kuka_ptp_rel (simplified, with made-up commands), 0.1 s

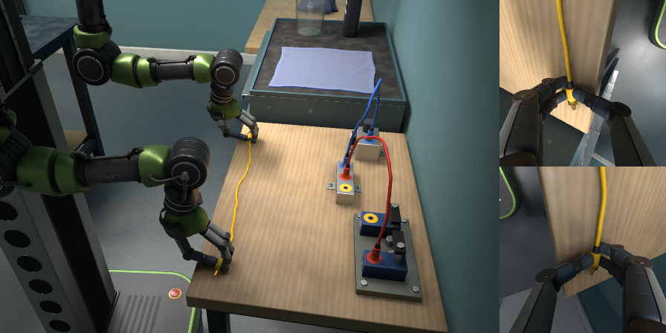R joints -3 -18 114 -5 -111 7, 374 -239 6, 42 -14 -90, 90 -1 43, 5, tips 0 7 138, 12 30 149, -12 28 148. L joints -5 -13 110 -7 -111 0, 408 220 5, 44 7 -90, -89 12 -43, 5, tips 0 -6 137, 12 -29 148, -12 -28 148. Torso joints 746. Base. Camera 491 -807 688, -5 79 -61, 100 6 -1

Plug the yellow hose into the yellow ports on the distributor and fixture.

R: PTP_REL {A1 0.85, A2 -0.77, A3 1.54, A4 1.11, A5 0.55, A6 -0.18}
R: GRIP(0.0)
R: SET_thumb({thumb_x 0.0, thumb_y -17.4, thumb_z 11.6})
R: SET_index({index_x 0.0, index_y 7.2, index_z 0.7})
R: SET_middle({middle_x 0.0, middle_y 6.8, middle_z 1.4})
L: PTP_REL {A1 0.69, A2 -0.91, A3 1.56, A4 1.15, A5 0.89, A6 0.07}
L: GRIP(0.0)
L: SET_thumb({thumb_x 0.0, thumb_y 16.6, thumb_z 10.3})
L: SET_index({index_x 0.0, index_y -7.1, index_z 0.4})
L: SET_middle({middle_x 0.0, middle_y -7.8, middle_z 1.4})
